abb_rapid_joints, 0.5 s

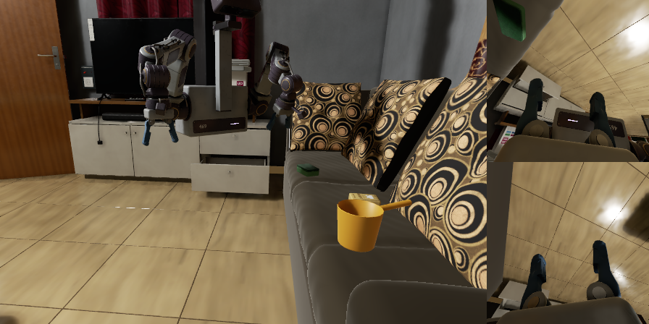R joints 152 -7 -47 102 -44 -53 -4, 360 -368 656, 0 0 -100, 0 -100 0, 72. L joints 150 2 35 97 45 -79 -15, 321 122 656, -42 7 -91, -11 -99 -3, 72. Torso joints 48. Base. Camera 1194 -654 826, -79 55 -27, 57 82 1
T_ROB_R: MoveAbsJ [151.6,-6.6,-47.3,102.2,-44.4,-53.2,-3.9], vmax, fine, tool0;
T_ROB_R: g_MoveTo 72.0;
T_ROB_L: MoveAbsJ [150.2,1.6,34.8,96.9,44.5,-79.1,-14.6], vmax, fine, tool0;
T_ROB_L: g_MoveTo 72.0;
Set_torso [48.3];
Set_base [0.0,0.0,0.0];

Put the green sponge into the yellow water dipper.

T_ROB_R: MoveAbsJ [151.6,-6.7,-47.2,102.2,-44.4,-53.2,-3.9], vmax, fine, tool0;
T_ROB_L: MoveAbsJ [133.7,-8.6,1.1,89.0,32.2,-89.1,-38.6], vmax, fine, tool0;
Set_base [-0.2,0.1,0.0];
